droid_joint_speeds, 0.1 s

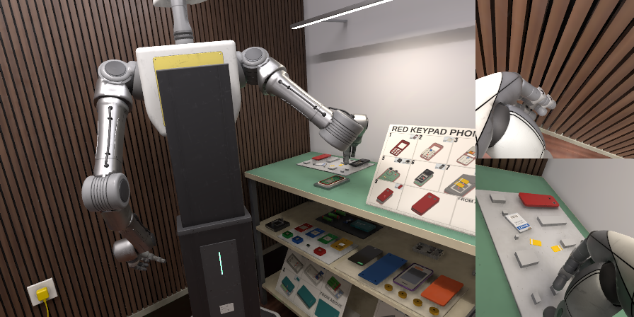R joints -46 31 36 115 56 -52 3, 177 -667 907, 7 12 -99, 87 -49 0, 12, tips 16 31 122, 18 70 124, 7 47 80, -11 44 71. L joints -41 12 -19 83 14 2 68, 168 249 623, 36 -66 -66, -63 -69 36, 104, tips 9 10 133, 25 -112 135, 6 -113 135, -11 -113 131. Torso joints 877. Base. Camera -1014 68 1319, 95 -18 -25, -22 -97 -11

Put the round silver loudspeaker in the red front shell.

[0.44, -0.25, 0.11, -0.04, -0.81, -0.37, 0.76, 0.89, 0.000, 0.000, 0.000, 0.000, 0.000, 0.000, 0.000, 0.000, 0.000, 0.000, 0.000, 0.000, 0.00, 0.00, 0.00, 0.00, 0.00, 0.00, 0.00, 0.00, 0.000, 0.000, 0.000, 0.000, 0.000, 0.000, 0.000, 0.000, 0.000, 0.000, 0.000, 0.000, 0.001, 0.000, 0.000, 0.00]
